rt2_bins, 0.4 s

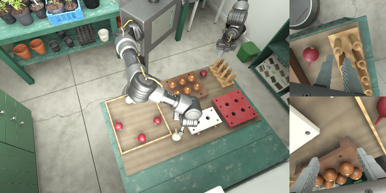R 534 -302 134, -32 39 -86, -78 -63 0, 68. L 487 207 168, 0 0 -100, 83 55 0, 19. Base. Camera 645 -736 1068, -32 35 -88, 74 67 0

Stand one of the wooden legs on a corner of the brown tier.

0 128 128 128 128 128 128 96 128 128 120 128 128 128 212 128 128 128
